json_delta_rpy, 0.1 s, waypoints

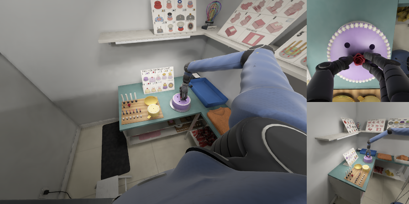R 696 -715 115, -1 0 -100, -93 36 1, 25, tips 0 -23 177, 15 25 178, -15 23 178. Base. Camera 127 -49 912, 60 -32 -73, -48 -88 0

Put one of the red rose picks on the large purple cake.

{"arm": {"position": {"x": 0.1, "y": -0.1, "z": 0.3}, "rotation": {"roll": 0.1, "pitch": -0.2, "yaw": 0.1}, "grip": 0.19, "thumb": {"thumb_x": 0.0, "thumb_y": -3.1, "thumb_z": 0.0}, "index": {"index_x": 0.0, "index_y": 2.7, "index_z": 0.0}, "middle": {"middle_x": 0.0, "middle_y": 2.5, "middle_z": 0.1}}}
